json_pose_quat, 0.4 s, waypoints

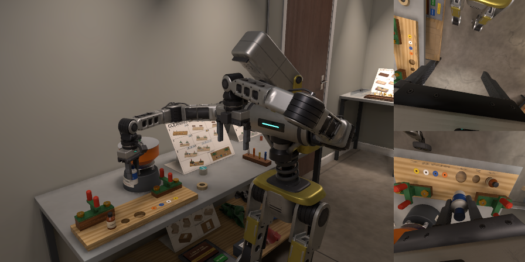R 480 -405 207, 0 0 -100, 93 36 0, 33. L 276 -37 391, 0 0 -100, 0 100 0, 110. Base. Camera 1038 668 773, -62 -72 -31, -76 65 -3
{"right": {"position": [0.480, -0.405, 0.207], "rotation": [0.001, -0.566, -0.824, 0.000], "gripper": 0.033}, "left": {"position": [0.276, -0.037, 0.391], "rotation": [0.000, 0.001, -1.000, 0.001], "gripper": 0.110}, "base": [0.000, 0.000, 0.000]}

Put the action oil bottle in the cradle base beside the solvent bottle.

{"right": {"position": [0.548, -0.378, 0.107], "rotation": [-0.002, -0.501, -0.866, 0.003], "gripper": 0.023}}
